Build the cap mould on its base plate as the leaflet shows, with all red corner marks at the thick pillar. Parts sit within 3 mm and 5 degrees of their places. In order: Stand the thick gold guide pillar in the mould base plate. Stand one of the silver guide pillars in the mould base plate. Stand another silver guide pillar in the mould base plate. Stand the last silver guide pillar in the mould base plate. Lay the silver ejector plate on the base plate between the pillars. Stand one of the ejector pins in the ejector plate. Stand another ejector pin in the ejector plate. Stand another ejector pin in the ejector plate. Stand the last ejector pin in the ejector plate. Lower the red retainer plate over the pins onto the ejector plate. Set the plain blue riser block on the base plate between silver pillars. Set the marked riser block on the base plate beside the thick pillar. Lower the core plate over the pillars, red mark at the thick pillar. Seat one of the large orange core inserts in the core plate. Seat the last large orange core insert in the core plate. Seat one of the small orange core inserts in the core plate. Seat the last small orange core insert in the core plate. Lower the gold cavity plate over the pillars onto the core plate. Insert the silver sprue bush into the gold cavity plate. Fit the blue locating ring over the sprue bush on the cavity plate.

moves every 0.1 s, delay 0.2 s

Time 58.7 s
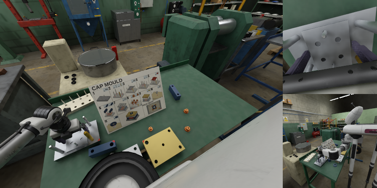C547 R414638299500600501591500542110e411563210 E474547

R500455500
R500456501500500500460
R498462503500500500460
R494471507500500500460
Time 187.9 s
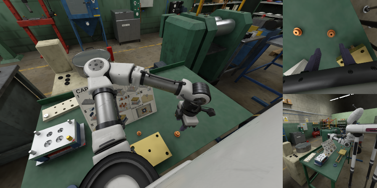C547 R553626305500600500501500400048e466556325 E474547

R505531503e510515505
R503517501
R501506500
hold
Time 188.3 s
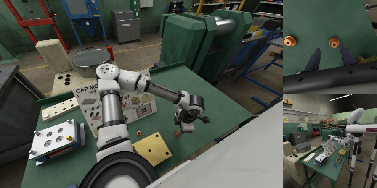C547 R556639306500600501500501400048e470562328 E474547

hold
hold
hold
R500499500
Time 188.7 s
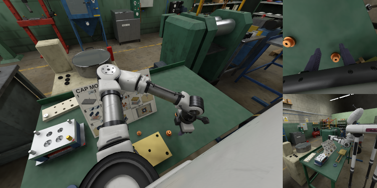C547 R556639306500600501500501400048e470562328 E474547

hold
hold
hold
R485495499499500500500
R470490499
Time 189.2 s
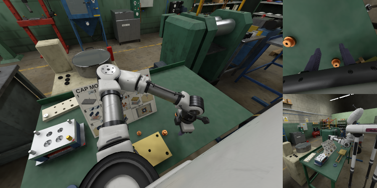C547 R556639306500600501500501400048e470562328 E474547

R461490498
R462494498e458494481
R471502498499500500500e469497484
R483509499
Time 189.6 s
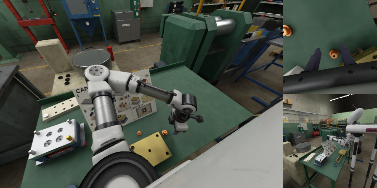C547 R544636306501600500500500400048e454560321 E474547

R493508499
R498503500
hold
hold
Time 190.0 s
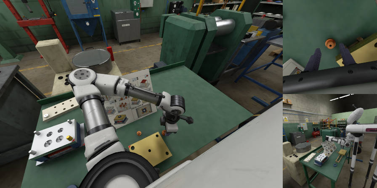C547 R537638305501600500500500400048e449561319 E474547

R501507500
R501515500
R500519499
R500517500500500500460
R500511500500500500460
